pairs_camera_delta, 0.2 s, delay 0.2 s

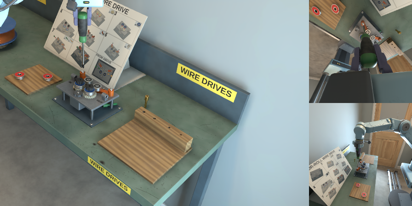R -242 -259 1048, -11 79 60, 96 -6 26, 29. Base. Camera 707, 14 -80 -59

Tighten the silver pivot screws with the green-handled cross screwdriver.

position x=+57 y=+11 z=-39 rotation rx=-1.1 ry=+2.6 rz=+2.8 grip=-28 | base forward=+0 left=+0 turn_left=+0.0
